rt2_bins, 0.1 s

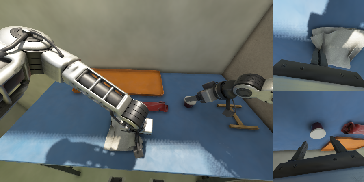R 477 -271 76, 51 28 -81, -48 87 0, 76. L 313 9 19, 21 -2 -98, 10 99 0, 3. Base. Camera 121 3 460, 70 3 -71, 4 -100 0

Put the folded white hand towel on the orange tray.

0 128 128 128 128 128 128 78 128 133 137 128 128 128 255 128 128 128
